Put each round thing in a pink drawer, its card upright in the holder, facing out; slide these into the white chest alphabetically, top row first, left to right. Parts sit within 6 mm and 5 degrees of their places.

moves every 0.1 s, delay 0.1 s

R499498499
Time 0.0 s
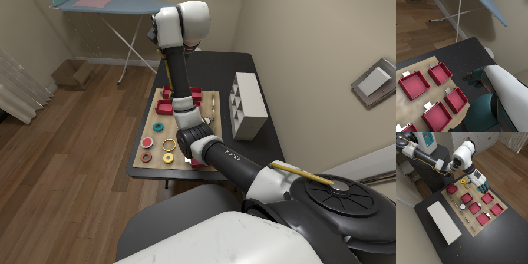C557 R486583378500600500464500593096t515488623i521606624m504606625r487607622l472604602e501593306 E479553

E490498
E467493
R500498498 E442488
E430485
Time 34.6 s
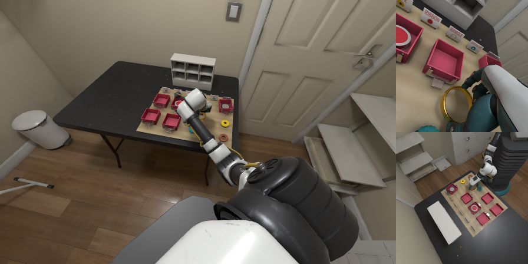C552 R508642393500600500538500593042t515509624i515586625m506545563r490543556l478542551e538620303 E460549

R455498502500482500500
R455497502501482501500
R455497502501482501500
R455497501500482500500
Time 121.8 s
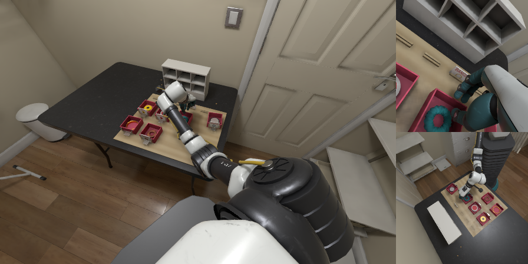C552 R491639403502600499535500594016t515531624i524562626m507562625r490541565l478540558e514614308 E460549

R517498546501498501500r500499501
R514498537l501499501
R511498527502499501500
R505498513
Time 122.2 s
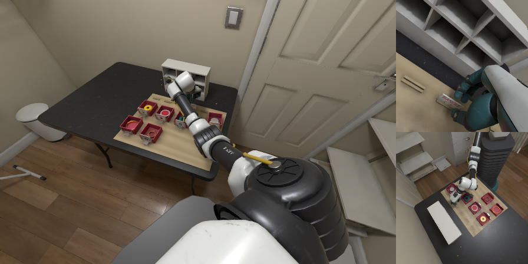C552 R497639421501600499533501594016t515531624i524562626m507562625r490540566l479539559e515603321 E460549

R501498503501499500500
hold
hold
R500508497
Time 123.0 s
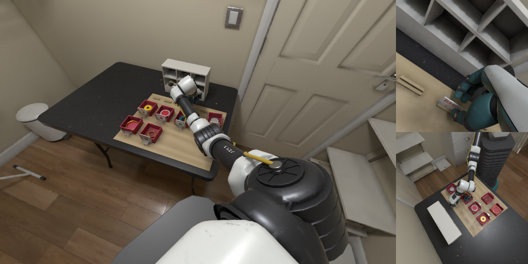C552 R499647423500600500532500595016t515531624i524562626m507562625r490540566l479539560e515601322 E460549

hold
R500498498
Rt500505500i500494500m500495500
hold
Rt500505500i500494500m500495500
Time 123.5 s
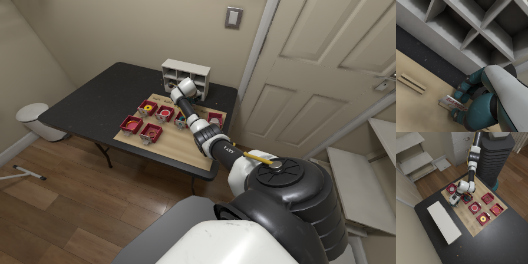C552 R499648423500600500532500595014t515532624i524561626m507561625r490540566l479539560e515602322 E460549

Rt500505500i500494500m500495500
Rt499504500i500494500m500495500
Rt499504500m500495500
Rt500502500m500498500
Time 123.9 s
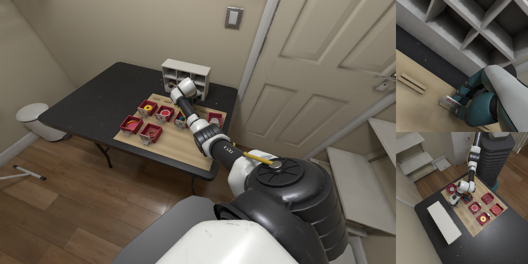C552 R499648423500600500532500595001t515538625i524554626m507554625r490540566l479539560e515602322 E460549

Rt501505498i499496498m499499499r500500499l500500499
Rt501510496i498495498m499497498r500500497l500500497
Rl501500497
Rt501510497i499494498m500496498r500500497
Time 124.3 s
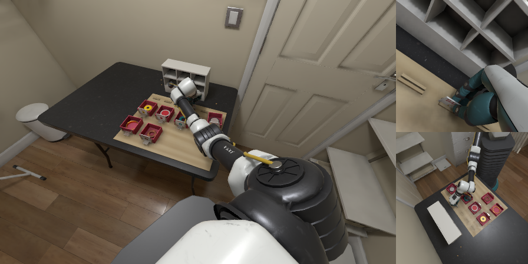C552 R499648423500600500532500595000t515539624i524552626m506553625r490540565l479539559e515602322 E460549

R500496498t501509497r500500497l501501497
R499485497r500500497
R498473492500501500500i498494498r500500497
R492472476500505500500r500500497l500500498
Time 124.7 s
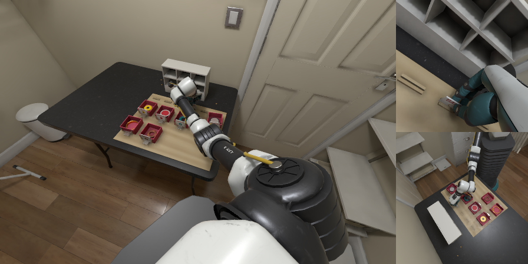C552 R498646423500600500532500595000t515539624i525552626m506553625r490540561l479540555e516602322 E460549

R486477459500509500500
R483483450500510500500r500501497l500500498
R482487447500511500500
R482490447499511500500
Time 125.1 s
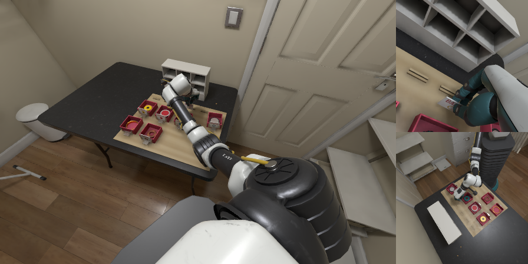C552 R493636408500600501542499591000t515539624i524552626m506553625r491540559l479540553e515610314 E460549

R482490449499510500500r499501499l500501499
R485491457499509499500
R489494468499507499500
R494496482r500501499l500501499
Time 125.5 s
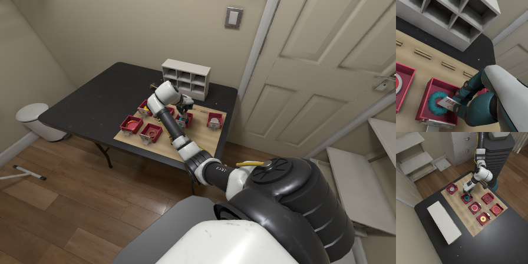C552 R486632387500600501556499583000t515539624i524552626m506553625r490541557l479541552e508616302 E460549

hold
hold
hold
B500500501
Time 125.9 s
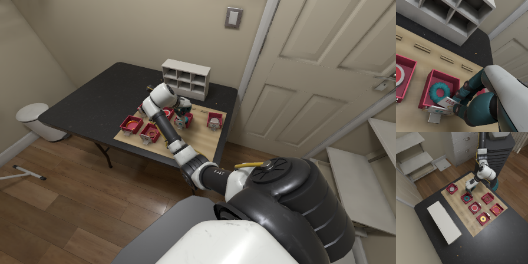C552 R485632383501600500558500581000t515539624i524552626m506553625r490542556l478542551e505617299 E460549

B503502509
B508506525
B514510541
B518513553
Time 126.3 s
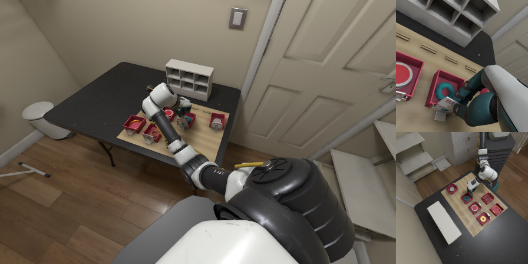C552 R484631383500600500558500581000t515539624i524552626m506553625r490542556l478542551e504617299 E460549

B521515562
B522516565
B520515562
B517512553
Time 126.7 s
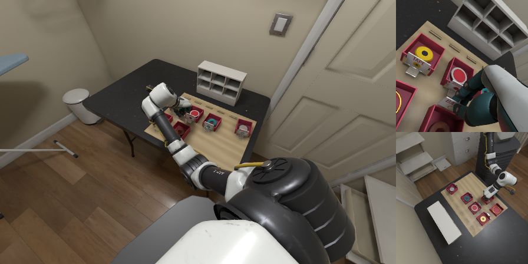C552 R484632383501600500558500581000t515539624i524552626m506553625r490542556l478542551e505617299 E460549

B513509541
B508506525
hold
hold
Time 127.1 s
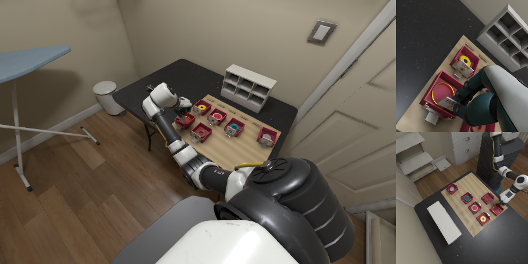C552 R486632383501600500558500581000t515539624i524552626m506553625r490542556l478542551e507617299 E460549

hold
hold
hold
hold
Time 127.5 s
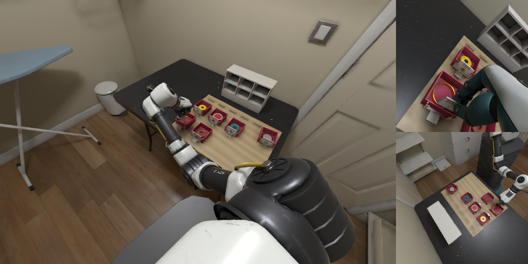C552 R485631383501600500558500581000t515539624i524552626m506553625r490542556l478542551e505617299 E460549

hold
hold
R498505498500503501500
R496511498501506501500
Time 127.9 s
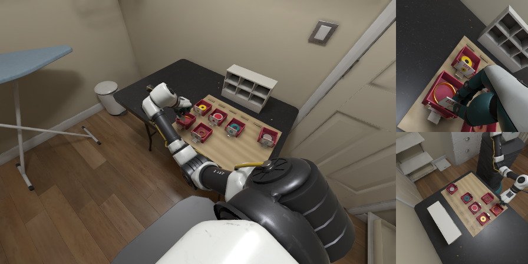C552 R485631383501600500558500581000t515539624i524552626m506553625r490542556l478542551e505617299 E460549

R497511498
R499508499
R501505500
R502503501
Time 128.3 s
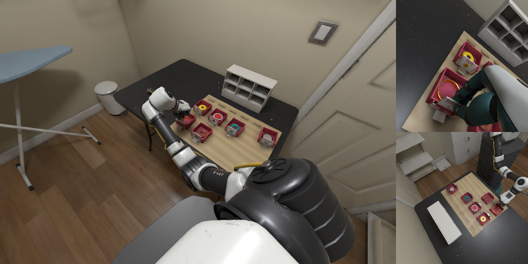C552 R484637383500600501562500578000t515539624i524552626m506553625r490542556l478542551e505618298 E460549

R502502502
R501502501
R500503500
R500504498
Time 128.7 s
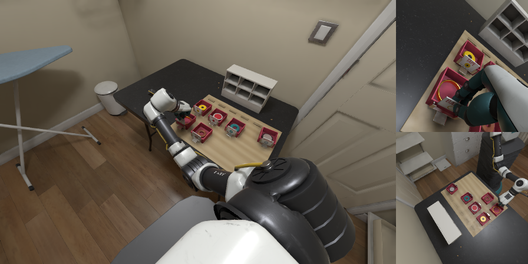C552 R484639384500600501562500578000t515539624i524552626m506553625r490542556l478542551e506618298 E460549

R500506497
R499507497
R499508498
R499506498
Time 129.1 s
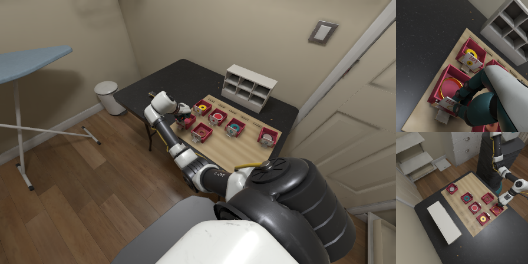C552 R484642384500600501562500578000t515539624i524552626m506553625r490542556l478542551e506619297 E460549

R499503498
hold
hold
Rt501507498i499495498m500498499r500501500
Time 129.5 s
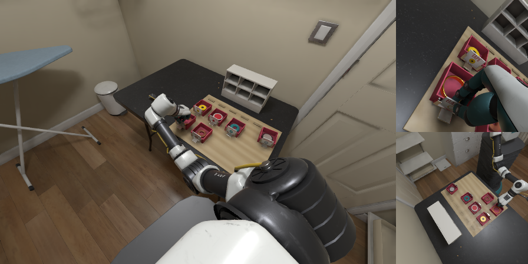C552 R484644383500600501562500578000t515539624i524552626m506553625r490542556l478542551e507619296 E460549

Rt500502500i500498500m500499500
Rt500499500i500501500m500501500r500499500
Rt500497500i500503500m500503500r500499500
Rt500495500i500505500m500505500
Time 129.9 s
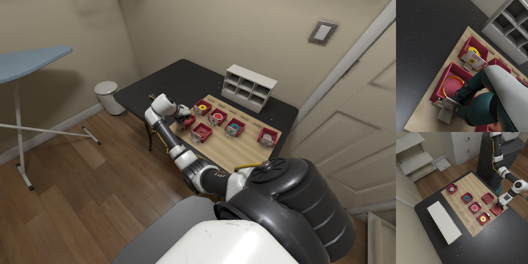C552 R484644383500600501562500578000t515538625i524552626m506553625r490542556l478542551e507619296 E460549

Rt500493500i500511500m500507500r500499504l500499503
Rt500497500i499507500m500505500
Rr500499507l501498506
R500496499t500497500i500504500m500505500l500500504
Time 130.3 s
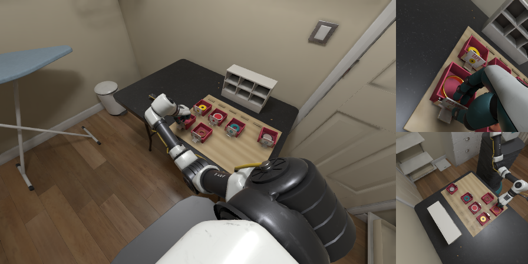C552 R484644383500600501562500578013t515532625i524561626m506560625r490541559l478541553e507619296 E460549

R500488499t500484500i500516500m500516500r500500504l500499503
R500481499500498499500t500472500i500526500m500524501l500500502
R500485499501492496500t500464500i500535500m500530501r500500502
R500493499501486493500t500471499m500529500l500500502
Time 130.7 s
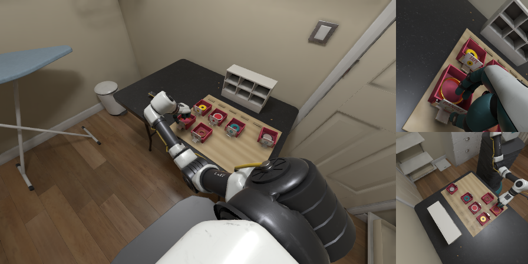C552 R484640383500600501561499579040t515520625i524575626m507574626r490540564l478539557e506618297 E460549

R499498499501483492500
R499498500501483491500i500506499
R499498499501483491500r500500501l501500501
R499498499502483492500
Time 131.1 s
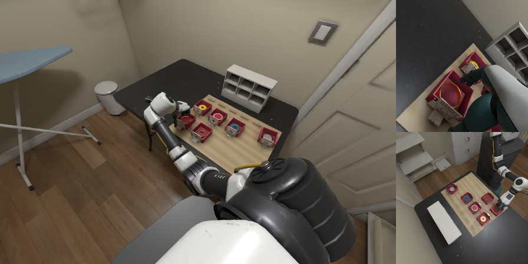C552 R484639384512599503541492591096t515491624i524601626m507603626r490540565l478539559e507620295 E460549

R499498499502483492500
R500498499501483492500
R500498499501483492500
R500498499502483492500
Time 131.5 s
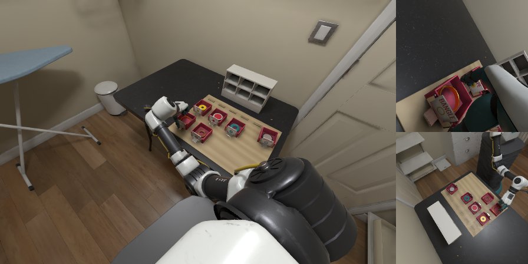C552 R484638384523597510514487598096t515491624i524602626m507603626r490540566l479539560e509622291 E460549

R500498499502483492500
R500498499501483491500
R500498499501483491500
R499498499502483492500
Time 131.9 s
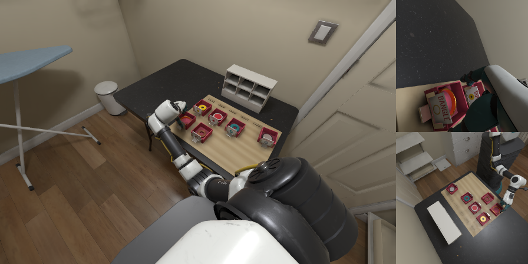C552 R485638385532593518486485598096t515491624i524602626m507603626r490540566l479539560e511624288 E460549

R500498498502484492500
R501498498501484492500
R501498499501483492500
R500499499501483492500
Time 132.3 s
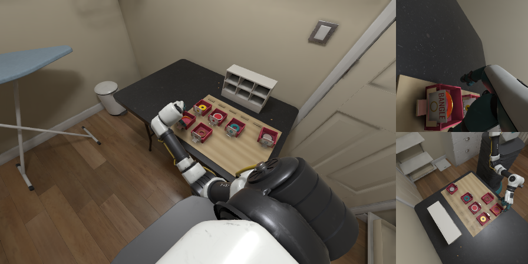C552 R485638385537588529460487591096t515491624i524602626m507603626r490540566l479539560e515626286 E460549

R500498499502483492500
R501498498501483492500
R501498498501483492500
R501498499501483492500
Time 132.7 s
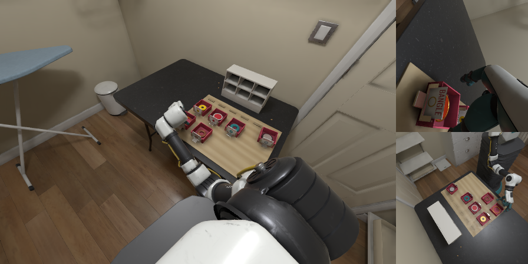C552 R485638385539583541437492577096t515491624i524602626m507603626r490540566l479539560e519627285 E460549

R501499499501484492500
R500498499501487494500
R500498499501492496500
hold
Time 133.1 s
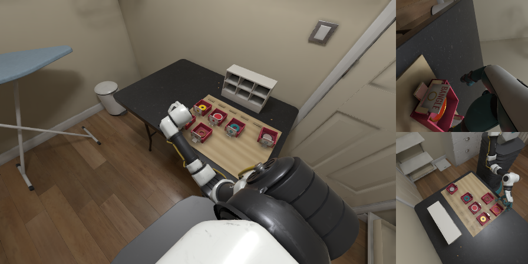C552 R485637386537578551420499560096t515491624i524602626m507603626r490540566l479539560e524628285 E460549

hold
R499506498
R499515498
R500521498
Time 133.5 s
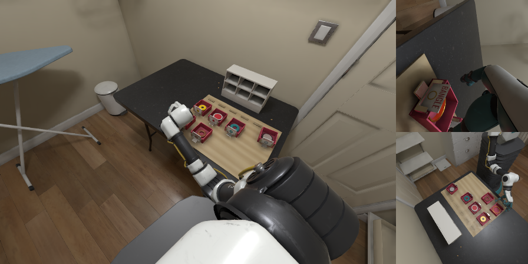C552 R485639386537577552418500558096t515491624i524602626m507603626r490540566l479539560e524628285 E460549

R500522499
R500518499
R500513498
R500506498
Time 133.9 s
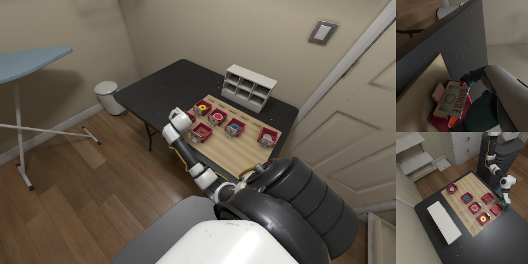C552 R485648386537577552418500558096t515491624i524602626m507603626r490540566l479539560e525629282 E460549

hold
hold
Rt500507501i500497500m500495500
Rt500513501i500491500m500489500
Rt500508501i500498500m500489500
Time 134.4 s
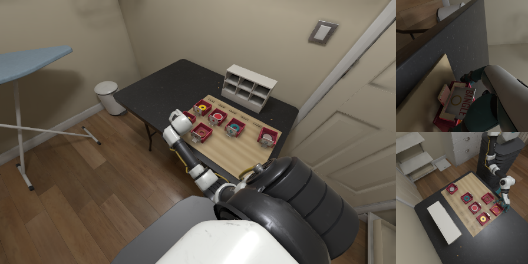C552 R485650386537577552418500558095t515492624i524601626m507602626r490540566l479539560e526629282 E460549

Rt500499500i500505499m500495500
Rt500505501i500503500m499500500r500500499l500500499
Rt500515502i500496502m500496500r500500497l500500497
Rt500524502i499490503m500493500
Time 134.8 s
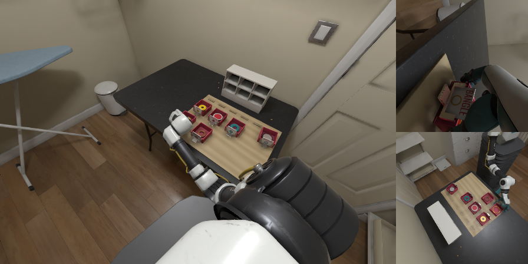C552 R485650386537577552418500558088t515496625i524602625m506595626r490540566l479539560e526629282 E460549

Rt500519501m500490500r500500497
Rt501518500i499490502m500489499r500500497l501500498
Rm500488499l501501498
Rr500500497l501501498
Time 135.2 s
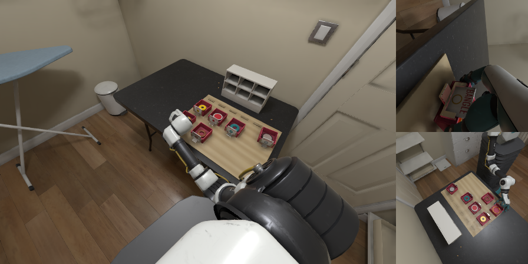C552 R485650386537577552418500558080t515502625i524598627m506596626r491540562l479540556e526629282 E460549

R500496499i499493501r500500497l500500498
R500485499
R502472501t500518501i499494501r499500497l500500498
R512465508500501501500
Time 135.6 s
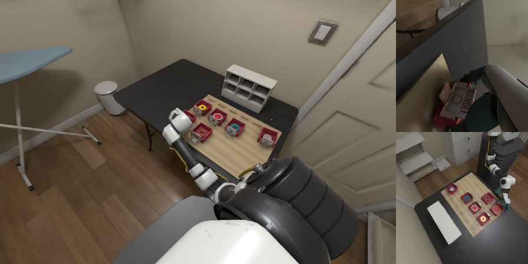C552 R485646386537577552418500558080t516502625i523597627m506595625r491540559l479540554e526629282 E460549

R524465516
R534471525t498518501r500501499l500501499
R540479529
R541484530500501500500
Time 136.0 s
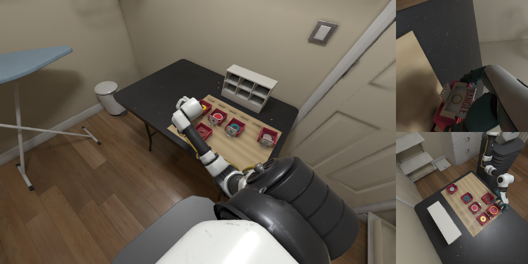C552 R497634395537577552419500558080t516502626i523597627m506595625r490540557l478541552e535626293 E460549

R541484530t498518500m501489500r500501499l500501499
R541483530
R542483530
R541483530r500502499
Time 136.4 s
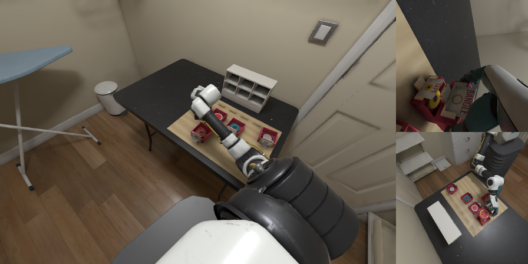C552 R515628408537577551419500559080t514502625i524598627m507596626r490542556l478542551e556615306 E460549

R541483530501501500500
R541483530
R540484528
R533486523
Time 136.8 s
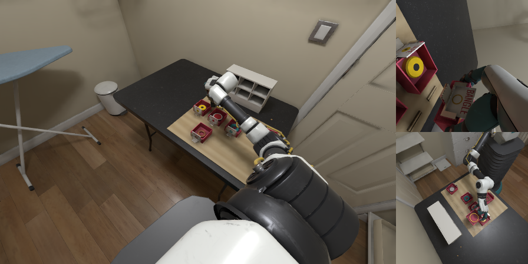C552 R533622422538577551420500560080t514502625i524598627m507596626r490543556l478542551e570601314 E460549

R524489517
R512493508
Rt500517501
hold
